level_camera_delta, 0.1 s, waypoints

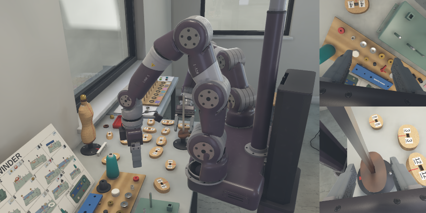R 98 672 1220, -17 65 -74, -97 0 23, 66. L -97 542 802, 1 100 2, 19 2 -98, 76. Base. Camera 756, -1 41 91, 100 3 0

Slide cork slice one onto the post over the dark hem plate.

R503489512500500500500 L495507519504493497502 B501500500
